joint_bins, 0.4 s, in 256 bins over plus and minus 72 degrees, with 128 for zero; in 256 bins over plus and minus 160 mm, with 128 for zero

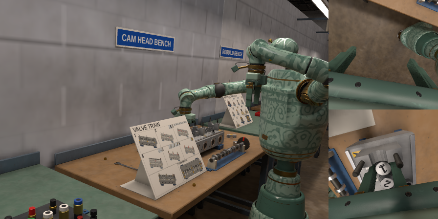R joints 86 3 -87 44 -131 103 -36, 599 -64 140, 0 0 -100, 71 -70 0, 31. L joints 131 65 -104 102 -120 132 -51, 425 364 388, 0 0 -100, -64 -77 0, 110. Torso joints 368. Base. Camera 980 1487 534, -17 -97 -16, -99 16 6

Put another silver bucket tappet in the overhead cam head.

128 128 128 129 128 128 129 96 128 128 128 128 128 128 128 255 128 128 128 128
